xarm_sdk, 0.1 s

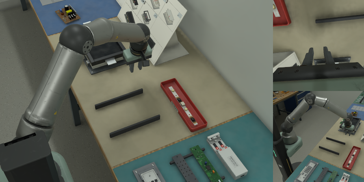R 349 -522 95, 19 -1 -98, 1 100 -1, 28. Base. Camera -701 -29 1220, 61 -29 -74, -43 -90 0
arm.set_servo_cartesian([348.6, -521.8, 95.0, -179.6, 10.8, 179.6])
arm.set_gripper_position(220)
base.move(0.0, 0.0, 0.0)

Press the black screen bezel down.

arm.set_servo_cartesian([394.2, -495.4, 95.0, -179.7, 8.8, 179.5])
base.move(0.1, 0.0, 0.0)
